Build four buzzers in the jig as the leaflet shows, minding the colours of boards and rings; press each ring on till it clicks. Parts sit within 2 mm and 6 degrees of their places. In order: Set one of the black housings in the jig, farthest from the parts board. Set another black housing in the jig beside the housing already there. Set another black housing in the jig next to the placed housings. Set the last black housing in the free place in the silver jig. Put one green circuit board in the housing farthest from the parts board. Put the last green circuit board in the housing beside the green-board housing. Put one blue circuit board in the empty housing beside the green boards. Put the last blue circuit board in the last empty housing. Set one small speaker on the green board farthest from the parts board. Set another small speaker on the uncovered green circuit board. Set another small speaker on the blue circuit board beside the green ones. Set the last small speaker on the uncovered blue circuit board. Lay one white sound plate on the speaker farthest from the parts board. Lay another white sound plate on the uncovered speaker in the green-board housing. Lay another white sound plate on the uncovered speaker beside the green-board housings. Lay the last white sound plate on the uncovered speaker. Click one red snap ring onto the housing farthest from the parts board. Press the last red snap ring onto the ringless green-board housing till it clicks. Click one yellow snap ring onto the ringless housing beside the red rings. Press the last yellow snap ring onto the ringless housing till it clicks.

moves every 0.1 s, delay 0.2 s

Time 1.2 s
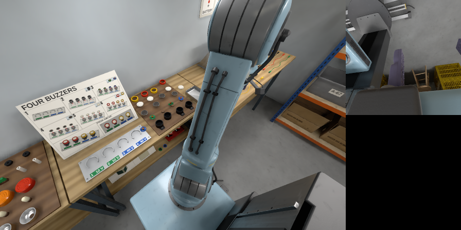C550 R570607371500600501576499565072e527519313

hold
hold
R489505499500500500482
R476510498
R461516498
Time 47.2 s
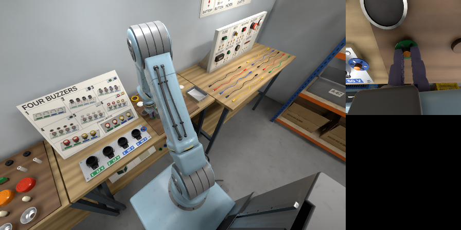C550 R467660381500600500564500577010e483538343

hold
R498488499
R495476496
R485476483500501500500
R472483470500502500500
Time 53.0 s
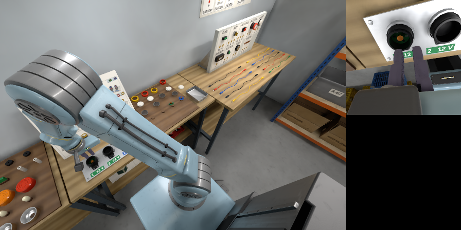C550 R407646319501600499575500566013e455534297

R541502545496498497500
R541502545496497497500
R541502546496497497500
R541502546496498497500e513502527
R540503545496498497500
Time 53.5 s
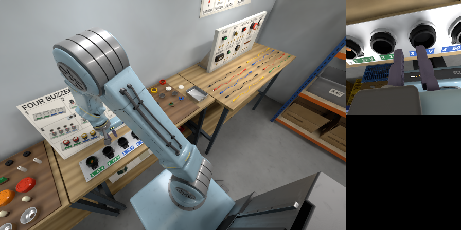C550 R430647344507599491572501569018e464533314

R540503545497498496500
R542502546497498496500
R540502545497498497500
R540503545496498497500
R541503546496498497500
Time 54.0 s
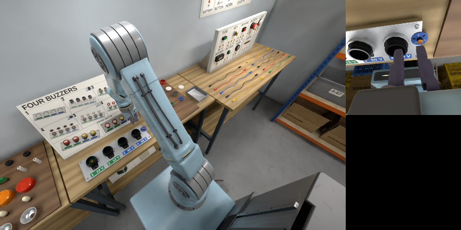C550 R449648366513598486570501572018e471536329

R541502546497498497500
R540502545497498497500
R541502546496498497500
R542502546496498497500
R540503544497498497500
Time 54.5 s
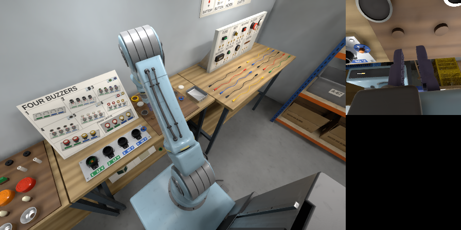C550 R472649391520596479567503574018e479543346

R538503542497497497500
R534505536497498497500
R524510522
R513514508
R505509501
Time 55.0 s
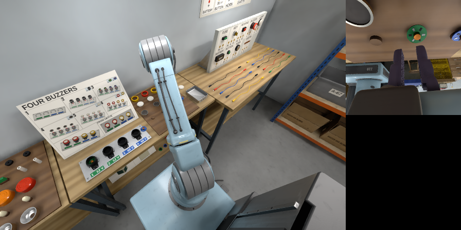C550 R491652411525593474564504576018e486554360

hold
R500500500
hold
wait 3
R502506498
R503511497
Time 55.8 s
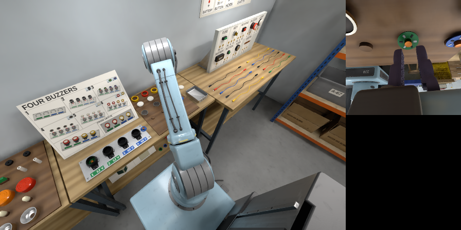C550 R492655411525593475564503576018e486555361

R503512497
R503510497
R503507499
R502503501
R501500501
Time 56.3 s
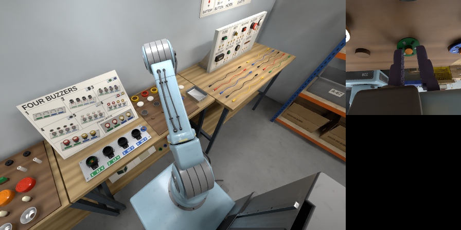C550 R494660410525593475564503576018e487557363

hold
R500500501500499500482
hold
hold
hold
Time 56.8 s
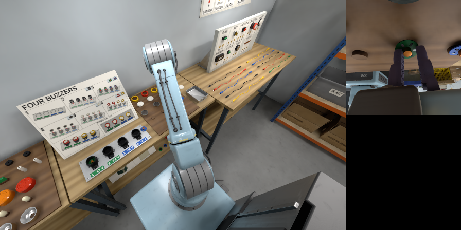C550 R494660410525593475564503577011e487557363

hold
hold
hold
hold
R499489498
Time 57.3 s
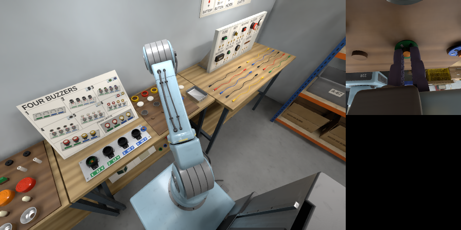C550 R494660410525593475564503577009e487557363

R496480495
R485480484501501501500
R474487472502502502500
R465492461504502503500
R461496457504503504500
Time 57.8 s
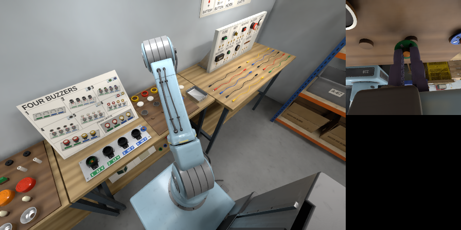C550 R490653405524594476565503576009e485550356

R458498455504503504500
R460499456504502503500
R460498456504502503500
R459498456504503504500
R459498455504503504500
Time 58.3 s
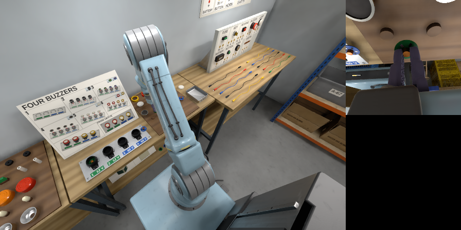C550 R468652382517597483568501573009e477539340

R460498456504502503500e483490469
R460498456504502503500e483492468
R460498456504503504500e485493469
R460498456504503504500
R459498456504502504500
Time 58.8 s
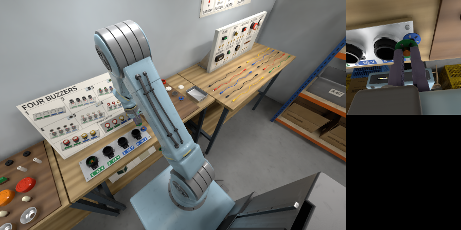C550 R444650355509599491572500570010e469533323

R460498456504502503500
R460498456504503503500
R463499459504503503500
R468502466503502503500
R479508478502501502500
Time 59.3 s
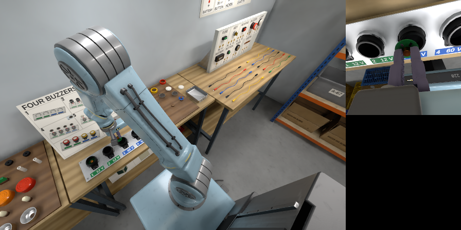C550 R422649331502600498575499566010e461532305

R490514489
R497510497500500501500
hold
R501500500
hold
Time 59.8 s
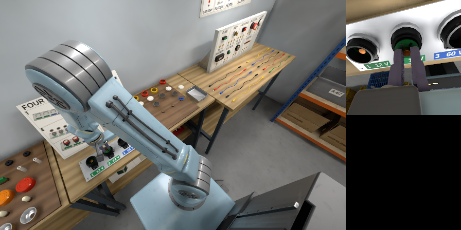C550 R416653324500600500576500565010e456535302

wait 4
R499501500
hold
R500502500
R500503500
R500504501
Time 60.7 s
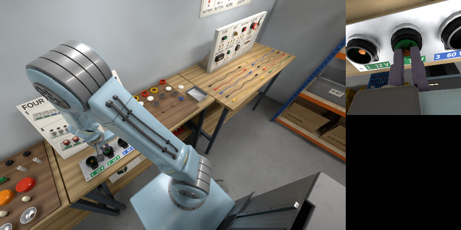C550 R416654324500600500576500565010e455535302

R500504500
R500503500
R500504500
R500505500
R500505500
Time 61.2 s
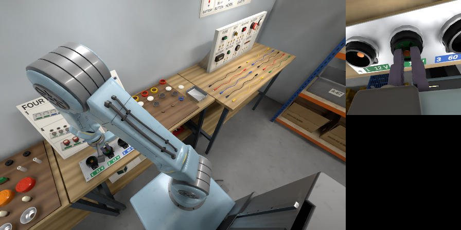C550 R416656325500600500576500565010e454536303

R500505500
R500505500
R500505500
R500504500
hold
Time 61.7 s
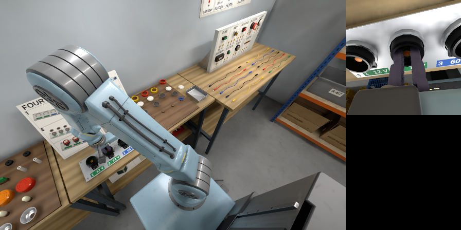C550 R416659324500600500576500565010e452538304

hold
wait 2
R499500499500500500510
R499500499500500500503
hold
hold
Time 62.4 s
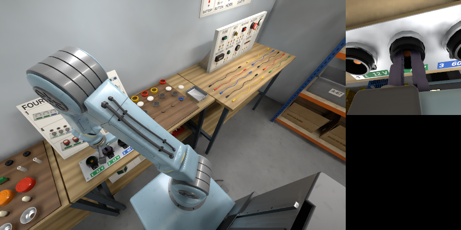C550 R416659324500600500576500565013e452538304

hold
hold
R500488500
R501476501
R505469504500501500500
R510472510500504500500
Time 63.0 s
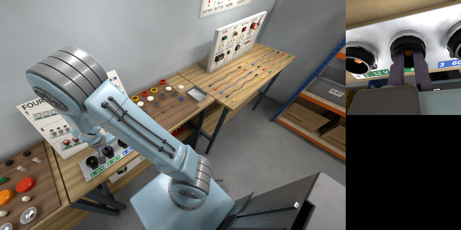C550 R416654324500600500576500565013e455535302

R521483521500514500500
R533496531500524500505
R540504539500528499500
R543505542500529500500
R545505543500529500500
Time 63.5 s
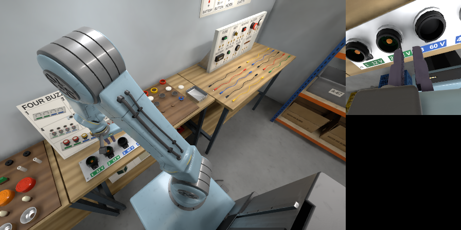C550 R429647338500600500592500539018e464530306

R545506542500529500500
R540506538500528500500
R532507531500524500500
R521512520500515499500
R510516510
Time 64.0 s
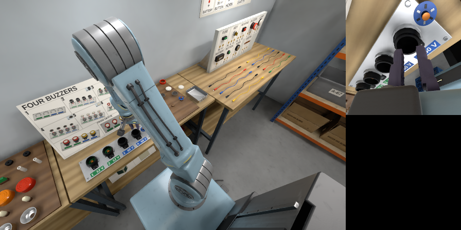C550 R450650357499600500600501492018e470531318

R504511504
hold
hold
hold
hold
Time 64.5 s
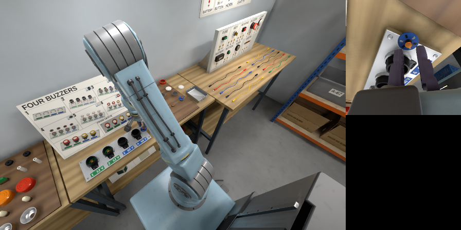C550 R454655361500600500599500483018e468534323

hold
hold
R500504500500505500500
R500509500500509500500
R501513500500506500500
R501514500
